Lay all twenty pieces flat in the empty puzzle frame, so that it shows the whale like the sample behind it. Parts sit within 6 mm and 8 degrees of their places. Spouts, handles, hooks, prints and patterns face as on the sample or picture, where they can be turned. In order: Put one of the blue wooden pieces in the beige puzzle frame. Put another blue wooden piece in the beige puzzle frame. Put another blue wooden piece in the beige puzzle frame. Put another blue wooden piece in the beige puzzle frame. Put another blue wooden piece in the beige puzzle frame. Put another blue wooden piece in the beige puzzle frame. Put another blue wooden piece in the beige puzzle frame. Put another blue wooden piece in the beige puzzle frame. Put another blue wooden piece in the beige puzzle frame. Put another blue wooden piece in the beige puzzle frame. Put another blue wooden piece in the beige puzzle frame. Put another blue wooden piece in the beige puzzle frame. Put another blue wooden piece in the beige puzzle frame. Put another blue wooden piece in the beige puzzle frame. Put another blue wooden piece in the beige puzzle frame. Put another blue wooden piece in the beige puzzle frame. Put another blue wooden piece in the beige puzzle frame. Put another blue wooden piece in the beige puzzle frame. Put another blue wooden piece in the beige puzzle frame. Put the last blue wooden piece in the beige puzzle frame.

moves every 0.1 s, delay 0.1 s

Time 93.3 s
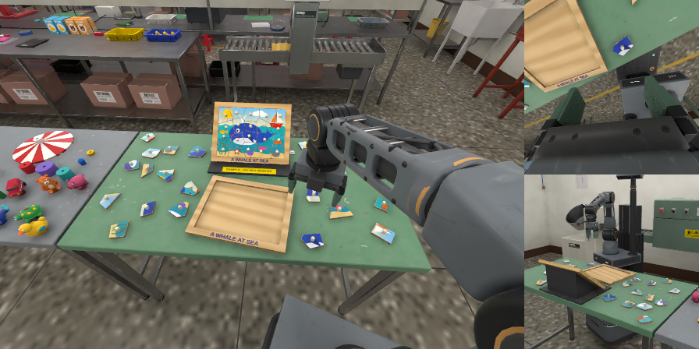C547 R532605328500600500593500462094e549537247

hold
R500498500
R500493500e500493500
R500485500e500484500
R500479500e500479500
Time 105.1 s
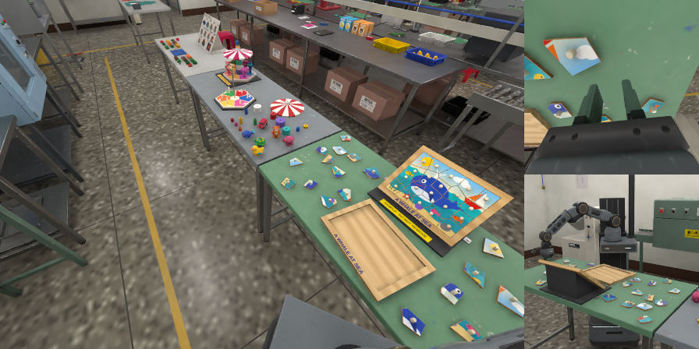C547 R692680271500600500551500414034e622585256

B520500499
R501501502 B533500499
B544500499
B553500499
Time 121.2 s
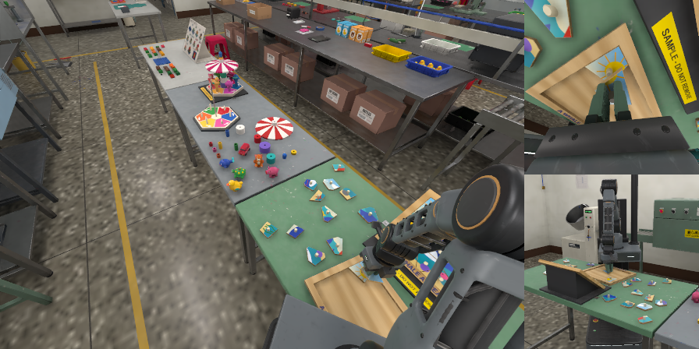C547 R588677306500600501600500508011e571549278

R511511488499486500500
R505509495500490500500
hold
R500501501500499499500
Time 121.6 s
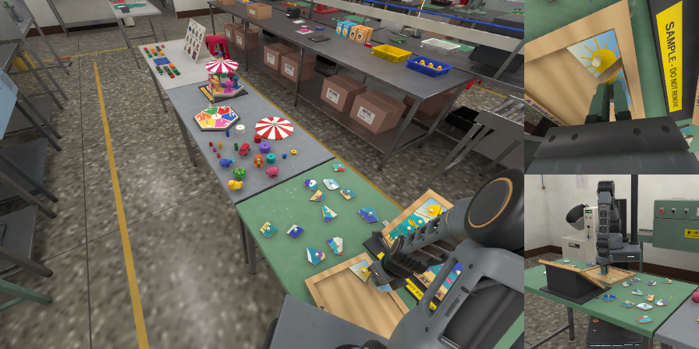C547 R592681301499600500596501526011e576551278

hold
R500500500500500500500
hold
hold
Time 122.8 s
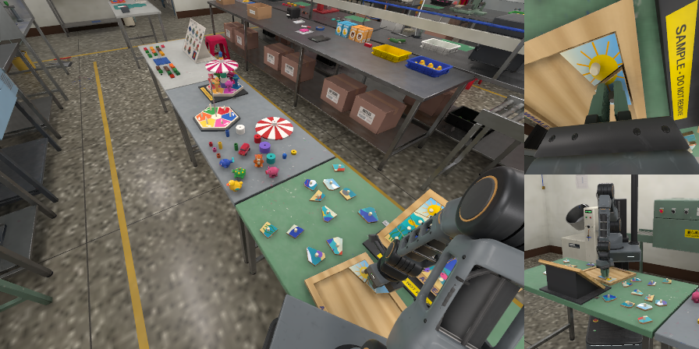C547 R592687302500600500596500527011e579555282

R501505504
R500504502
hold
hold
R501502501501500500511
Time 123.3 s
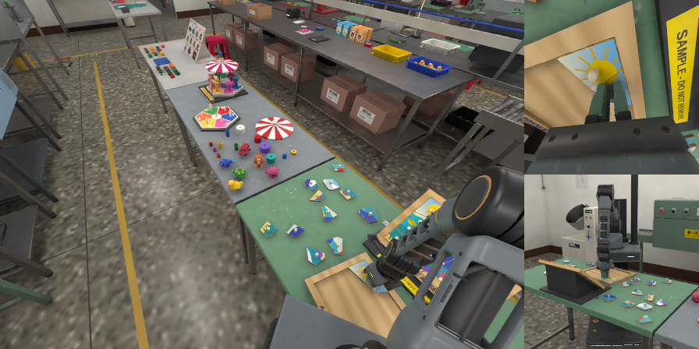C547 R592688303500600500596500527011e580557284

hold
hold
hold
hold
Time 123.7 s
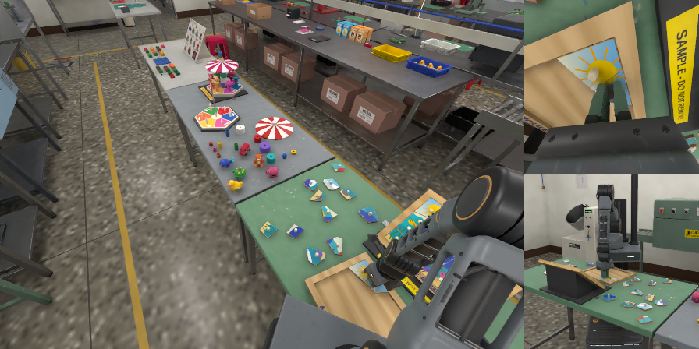C547 R592689303500600500596500527019e580557284

hold
hold
hold
R500492500
R499484501500500500512
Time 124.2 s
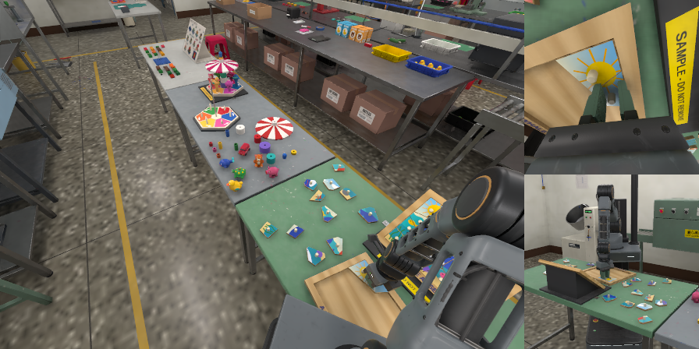C547 R592689303500600501596500527022e580557284

R498479505500501500500
R498477512499502500500
R496479526499503500500
R493483539500504500500
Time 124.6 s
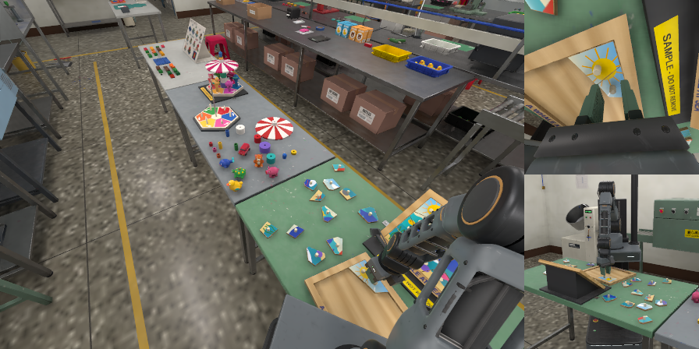C547 R592680306500600500597500525034e575551279

R491490548500505500500
R491496551500505500500
R491499552500505500500
R491500552501505500500
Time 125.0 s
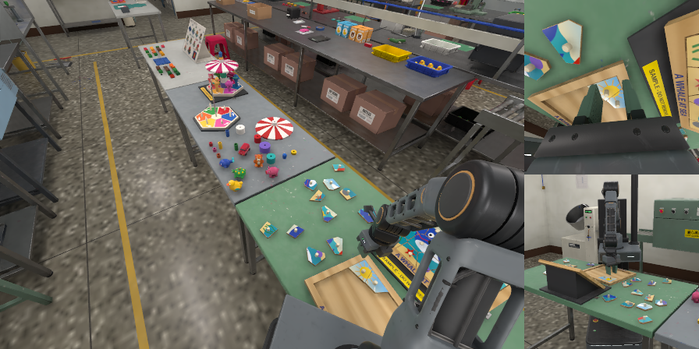C547 R588676325500600500598500518034e570553284

R490500552501504500500
R490500552500504501500
R491500552500505501500
R491500553501505500500
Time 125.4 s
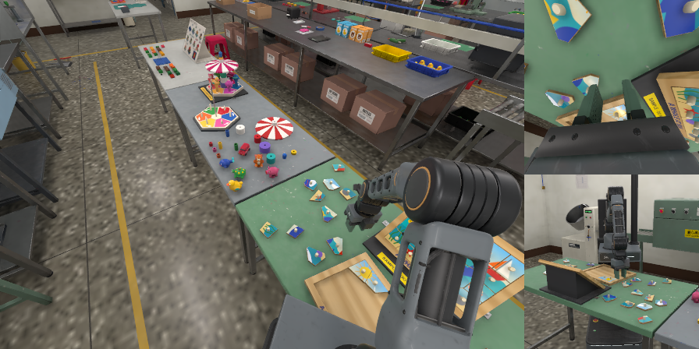C547 R584676348500600499599500512034e567561295

R491500552501504500500
R491500552501504500500
R491501552500505500500
R491503551500505500500
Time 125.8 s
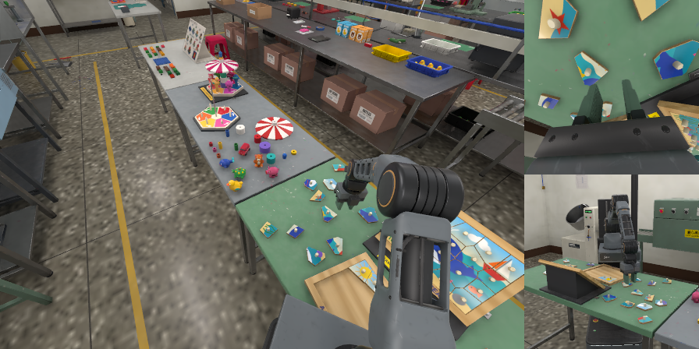C547 R580676371500600500600500505034e565574305

R492507542501504500500
R495510531501504500500
R498509518501504500500
R499508509
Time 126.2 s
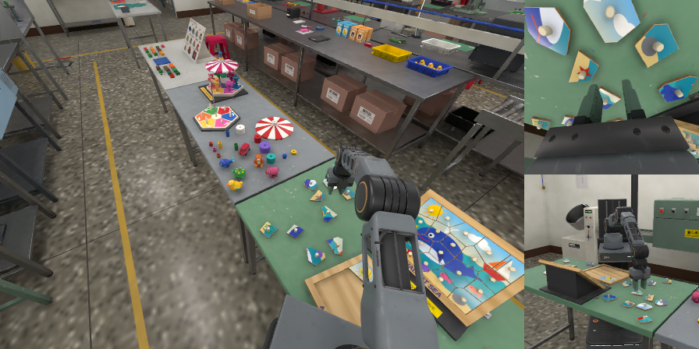C547 R577678389500600499600500498034e563591314

R500504503501501500500
hold
hold
hold
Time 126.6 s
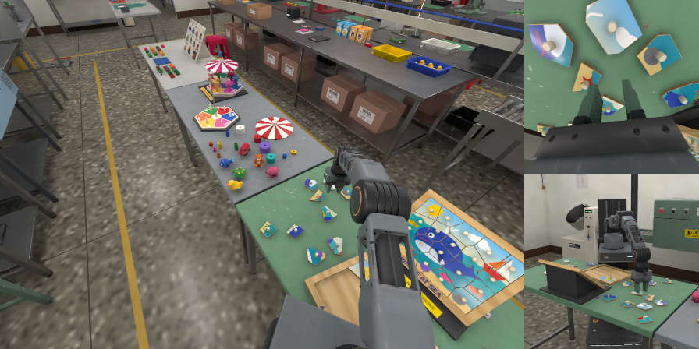C547 R576680391500600500600500495034e563595315

R500500500
B504500495
B515500481
R502501501 B526499466
B530499460
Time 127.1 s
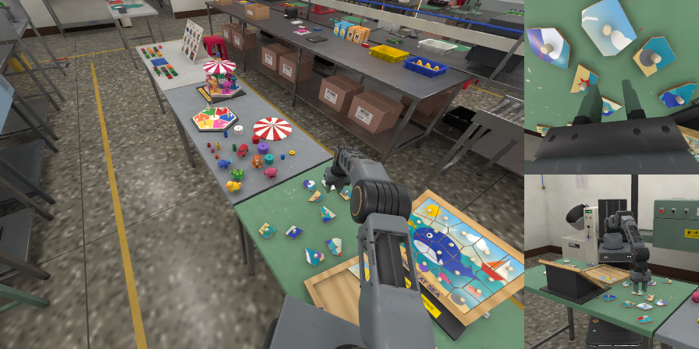C547 R576680392500600500600500495034e564595316

B523499470
hold
R497499498500500500500
hold
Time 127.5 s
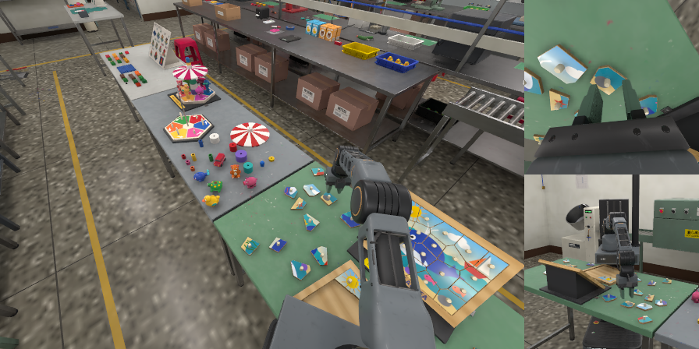C547 R576681391500600500600500495034e563595314

R500500501
hold
hold
hold
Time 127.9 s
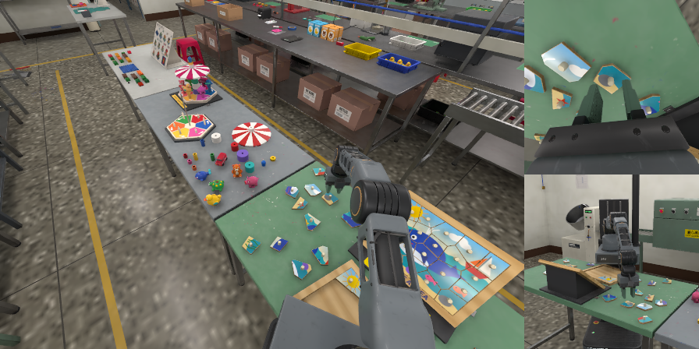C547 R576680391500600500600500495034e563596315

hold
R499506500
R499512501
R499516501
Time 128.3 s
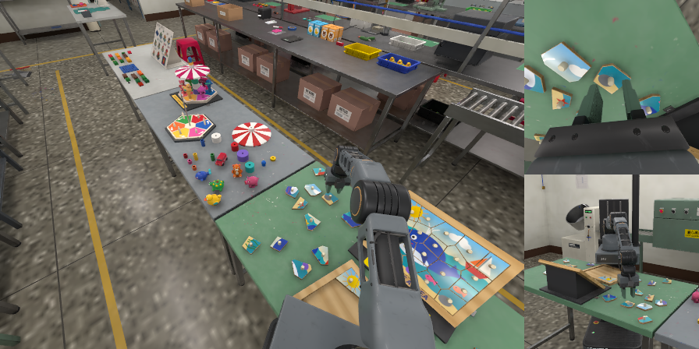C547 R576681391500600500600500495034e563596315

R499516501
R499515500
R499513500500500500486
R500509500
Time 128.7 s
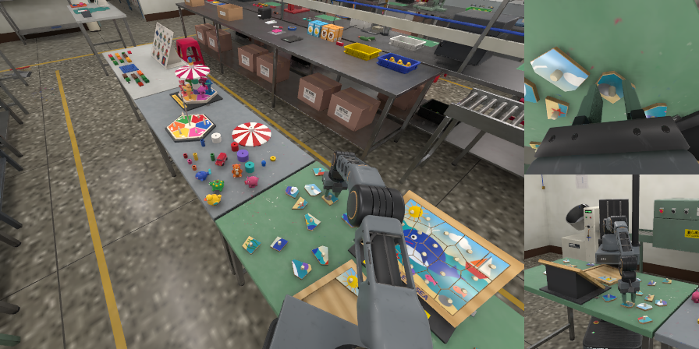C547 R576688391500600500600500495034e563601316

R500504501
R500502500
R500501500
hold
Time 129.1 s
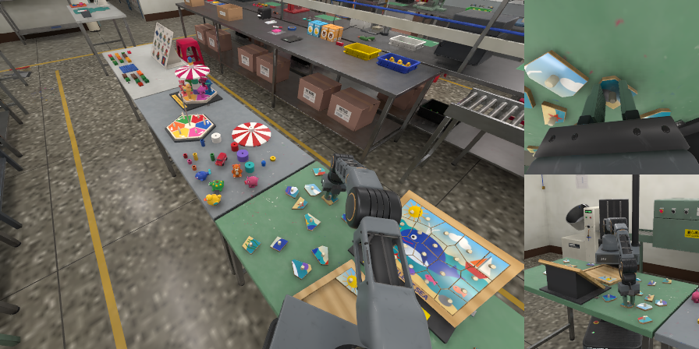C547 R575691392500600500600500495020e563603316

R500500500500500500480
hold
hold
hold
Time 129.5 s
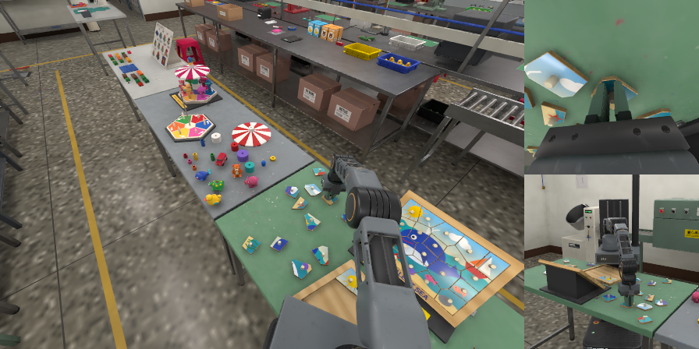C547 R575691392500600500600500495011e563604317

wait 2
R500493500
R500486499
R499479495500498500500
R498475490500495500500
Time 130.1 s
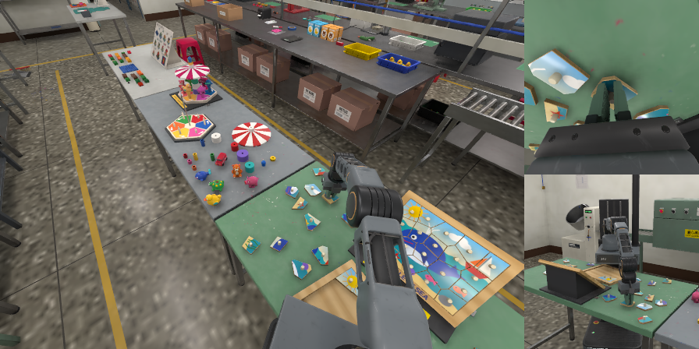C547 R575688391500600500600500495011e563601316

R494473477500492500500
R490476464500490500500
R487484455499490500500
R486493450499490500500
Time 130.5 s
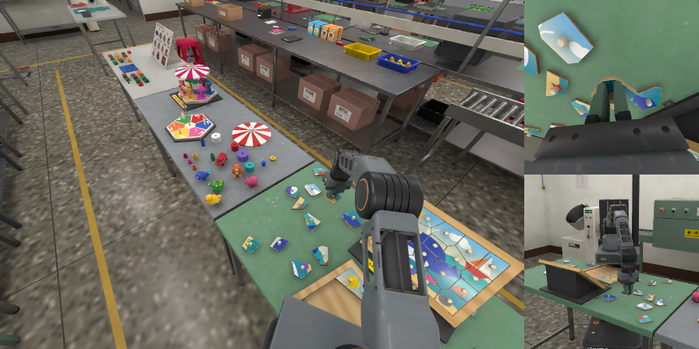C547 R573677382500600501600500506011e562582310

R486499448499490500500
R486500447499489500500
R486500447499489500500
R486500448500490500500
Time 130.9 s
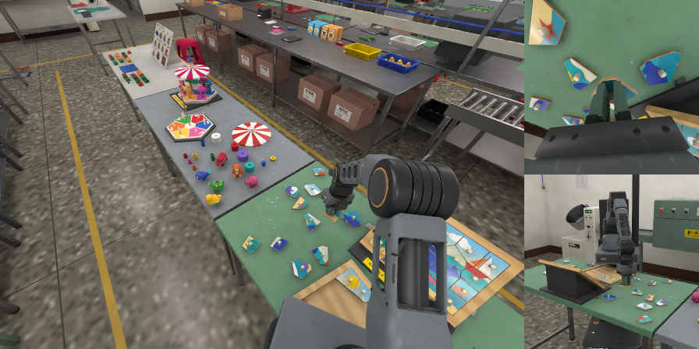C547 R567676360500600500598500522011e559565300

R486501448500490500500
R485501448499489500500
R485501448499489501500
R486501449499490501500
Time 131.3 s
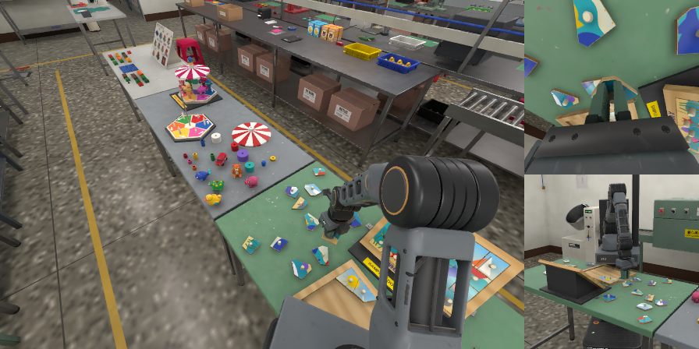C547 R561676337500600500593499537011e556555290

R489503457499490500500
R492504468500490500500
R495505480500492500500
R497504489500495500500
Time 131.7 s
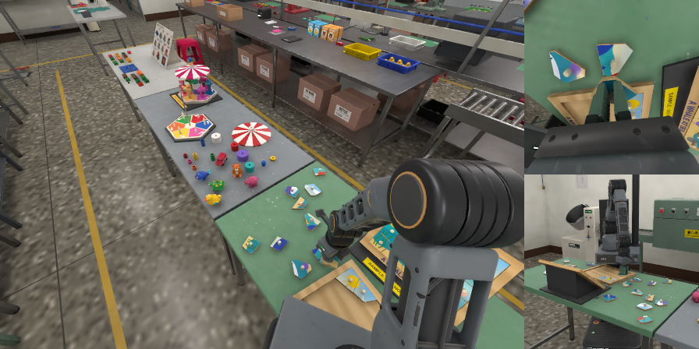C547 R556677318500600500586500551011e553549283

hold
R500501499499499500500
R500500500
R500500501500500500500
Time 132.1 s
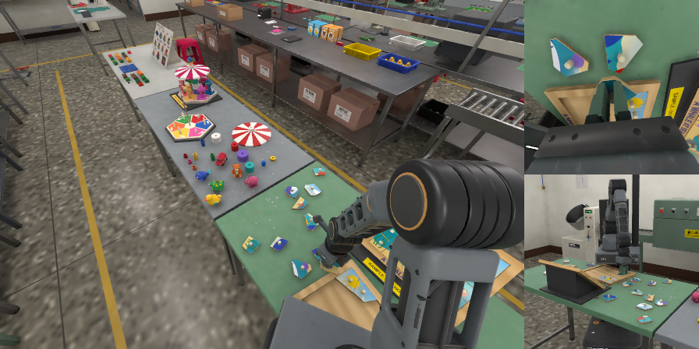C547 R555678315500600500583500555011e553549283

hold
B496500494
B489500483
B481501468
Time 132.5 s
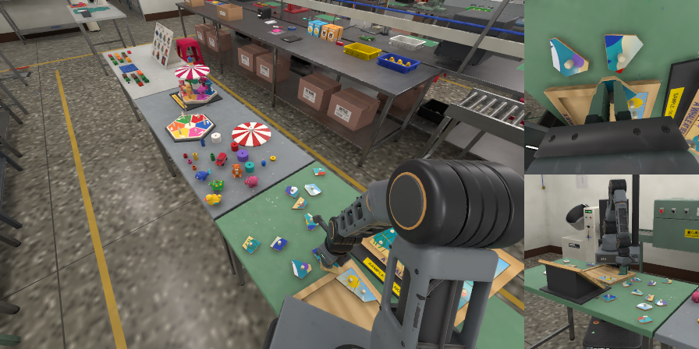C547 R555678315500600500583500555011e553549283

B473501453
R501500499 B467502442
B461503433
B456504426
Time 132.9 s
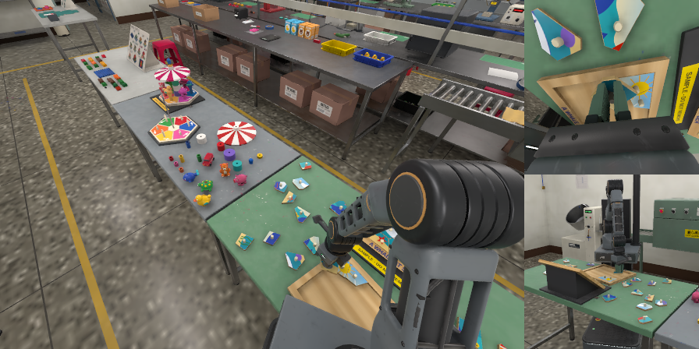C547 R555678315500600500583500555011e553549283

B453504423
R500499500 B451504421
B450505420
B451505420
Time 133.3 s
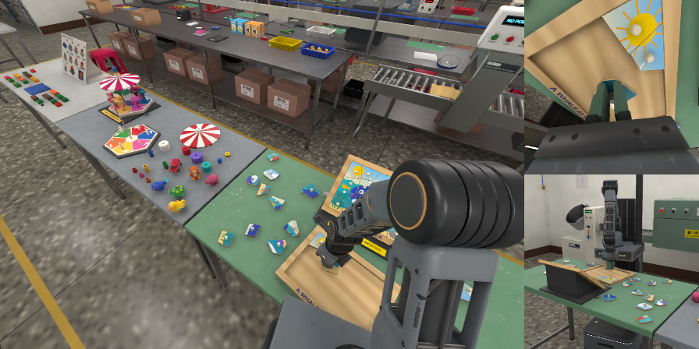C547 R555678315500600500583500555011e554549280

B453505426
B456504434
B460504441
B466503450
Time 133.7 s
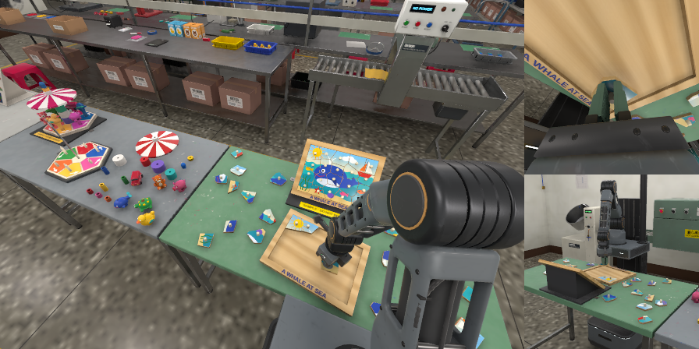C547 R555678316500600500583500555011e554549281

B473503460
B480502473
B488502484
R499500500
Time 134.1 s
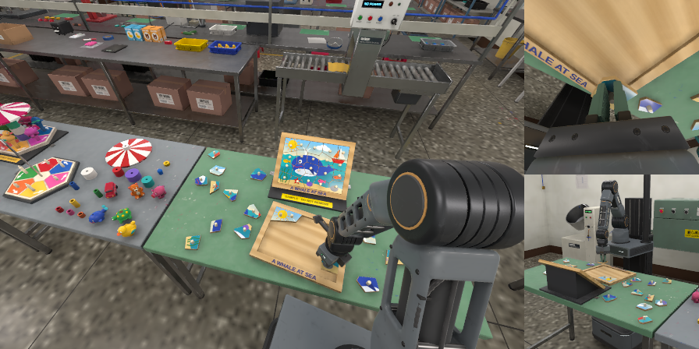C547 R555678316500600500583500555011e553549283

hold
hold
R500500500
hold
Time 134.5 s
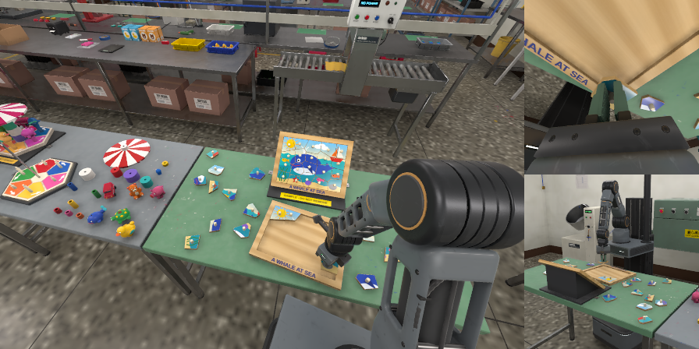C547 R555678315500600500583500555011e553549283

hold
hold
hold
hold
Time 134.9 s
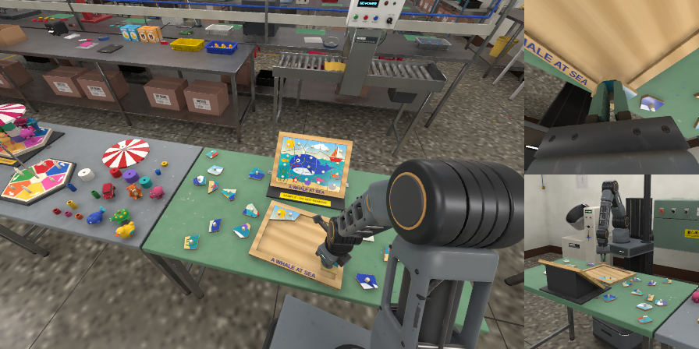C547 R555678316500600500583500555011e553549283

R500505500 B500500500
R501511499500501500500
R501515499
R500515500
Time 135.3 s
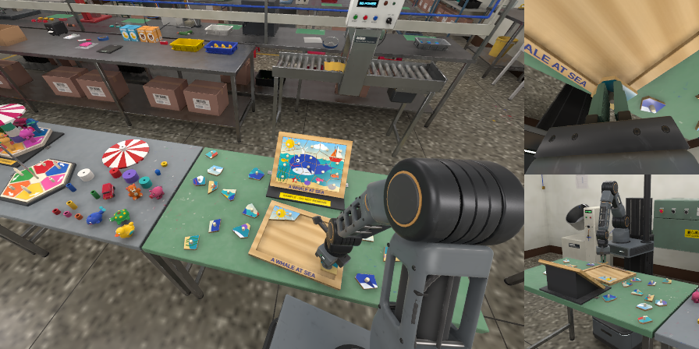C547 R555680315500600500584500555011e553551285

R500512500
R500509500
R500506499
R500505499
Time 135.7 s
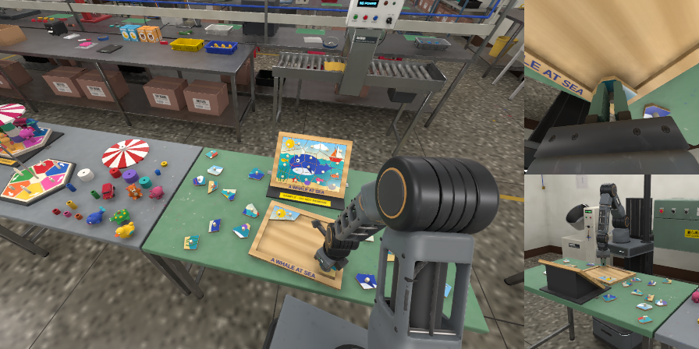C547 R555686315500600500584500554011e554555290

R501505498
R502505498
R501505498
R501504499
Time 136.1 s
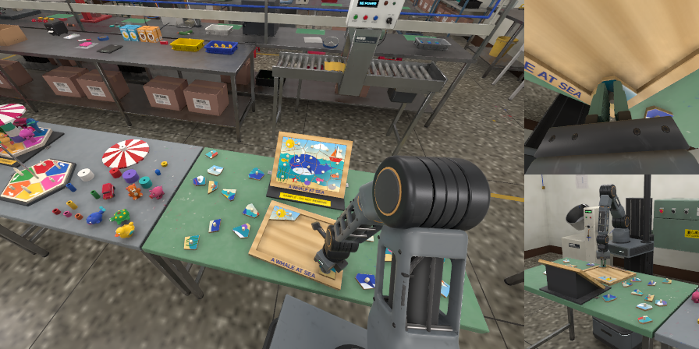C547 R555688315500600500584500554011e554556292

R500502499
hold
hold
R500502500500500500511
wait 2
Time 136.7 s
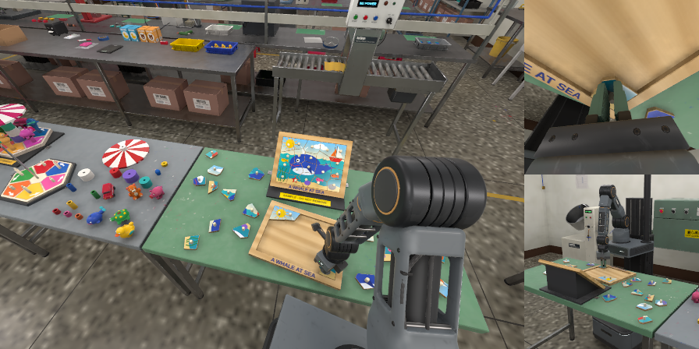C547 R556689315500600500584500554011e554557293

hold
hold
hold
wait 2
R500492499
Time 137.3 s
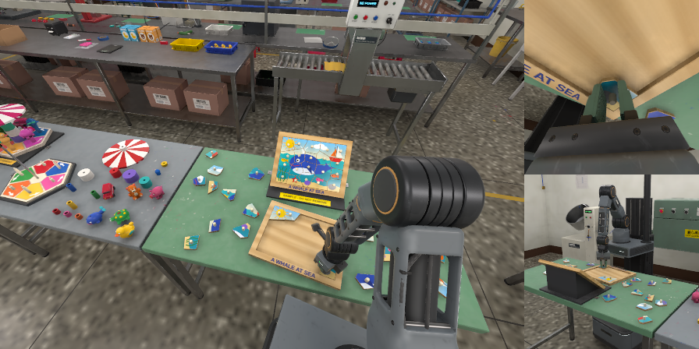C547 R555689314500600500584500554022e554557293

R501484499501501500512
R506478499501507500500
R514476499500513500500
R528478497499519500500
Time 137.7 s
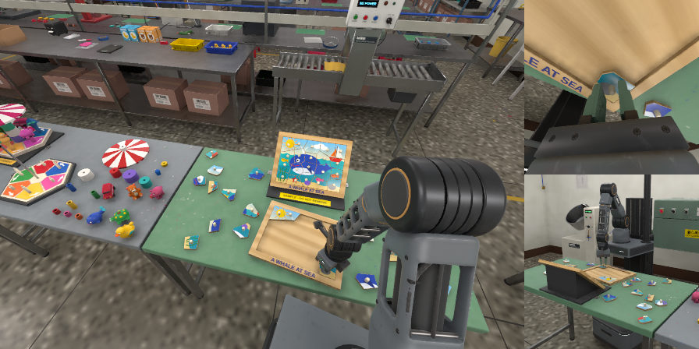C547 R557683314500600501586500551027e554552288

R542482494499524500500
R551490493500527500500
R555497493500527500500
R556500494500526500500
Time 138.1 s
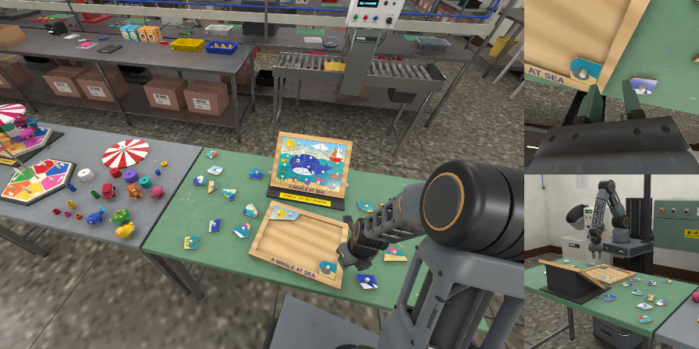C547 R573676312500600500598500519034e563548279

R556500494500526499500
R556500493499527499500
R557501493499527499500
R557501493500527499500
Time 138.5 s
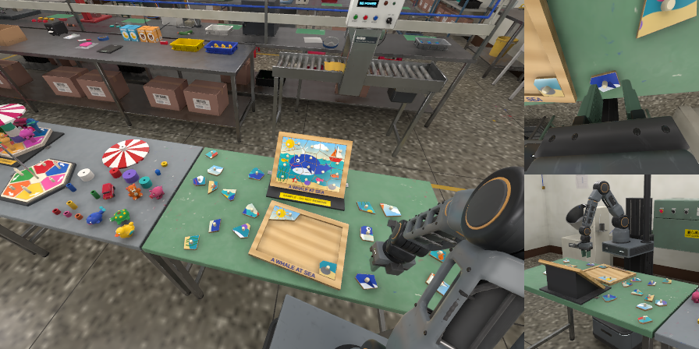C547 R597675309500600500598500479034e575550277

R557500493500527499500
R556500493500526500500
R556501494500526500500
R557502494500527499500
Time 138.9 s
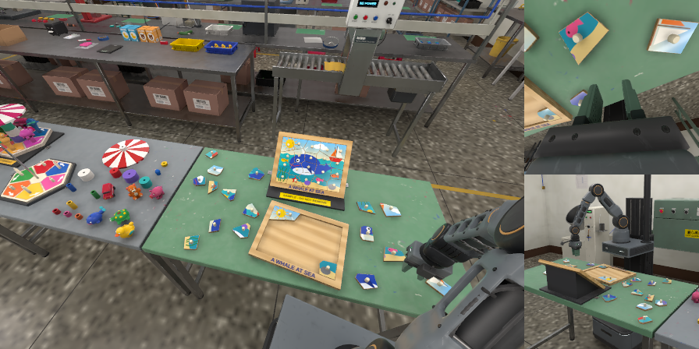C547 R621675306499600500582501442034e587554274

R555503494500527499500
R545506495500526499500
R533510496499525499500
R520510498499520500500
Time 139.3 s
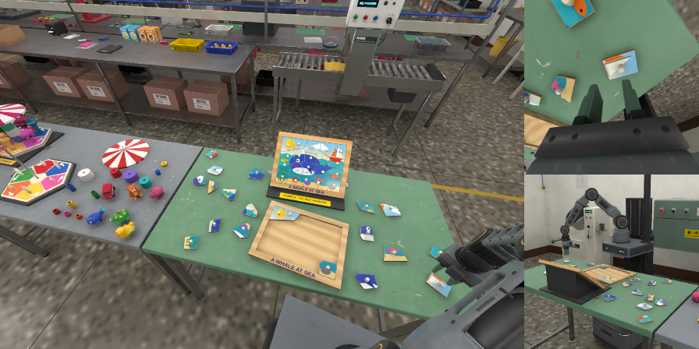C547 R644677304500600500553501415034e598562273

R509508499500514500500
R503505500500507499500
hold
hold
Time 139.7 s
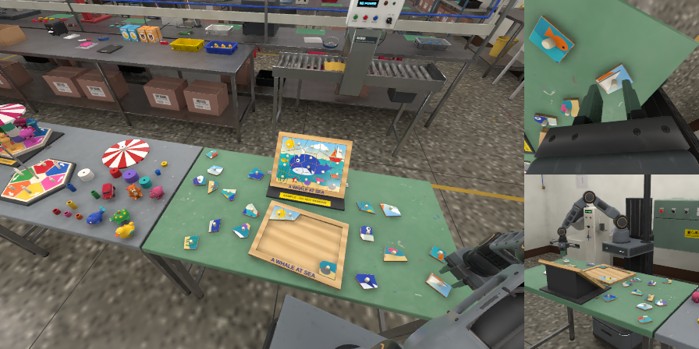C547 R650680303500600500532500405034e603566273

hold
R498506499
R497512498
R497516497
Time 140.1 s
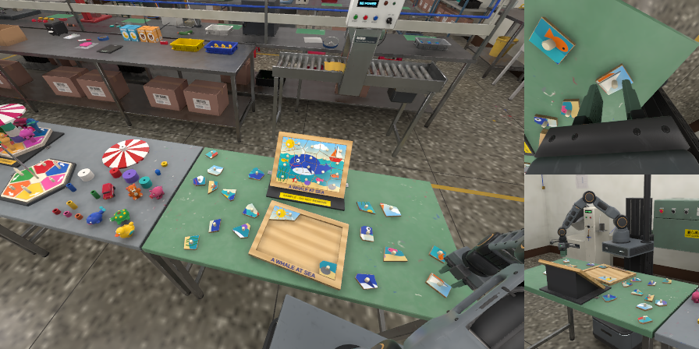C547 R649681303500600500532500405034e603566273

R498516497
R499514498
R499512499500500500486
R500509500
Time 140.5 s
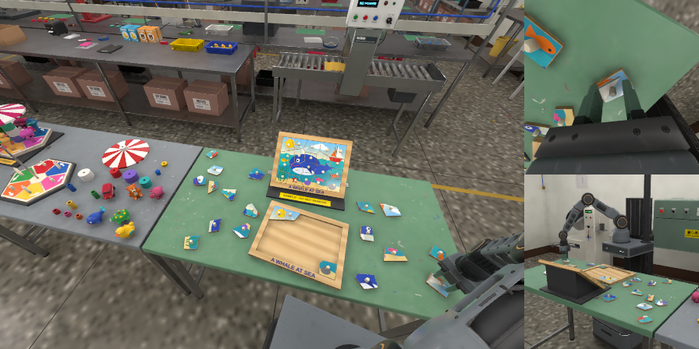C547 R648688302500600499532499405034e605570275

R500505500
R500502500
hold
R500500500501500500480
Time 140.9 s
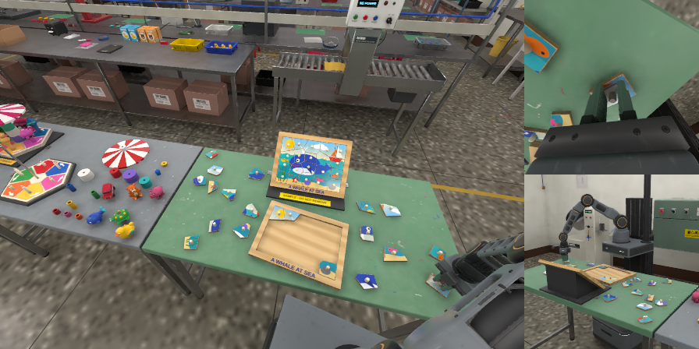C547 R648691302500600500532499405020e606572275

hold
hold
hold
hold
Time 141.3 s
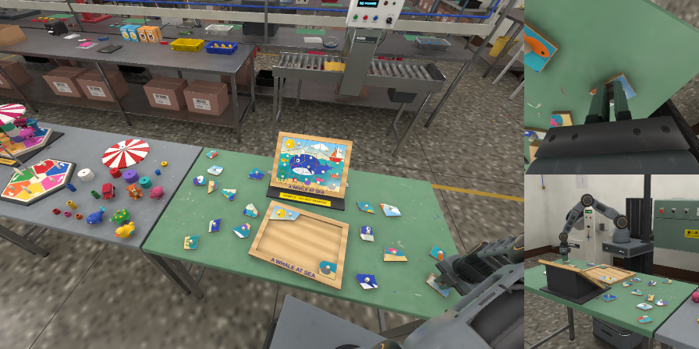C547 R648691302500600500532500405011e606572275

hold
R500494500
R499486501500499500500
R496479502499493500500
R490475506499486500500
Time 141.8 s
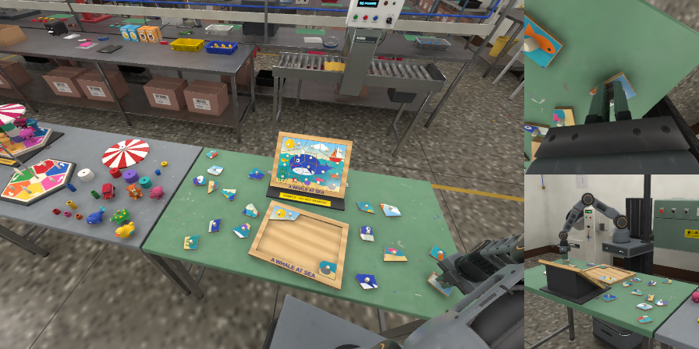C547 R648687302500600500534500406011e605570274

R478474513500479501500
R466477520500473501500
R458485525500470500500
R454494527500470500500
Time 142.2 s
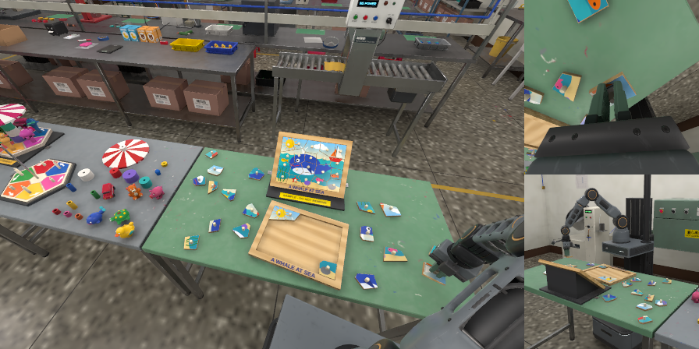C547 R637676308500600500564500423011e596561275

R453499528500470500500
R453500528500470501500
R452500528500470501500
R452500528500470500500
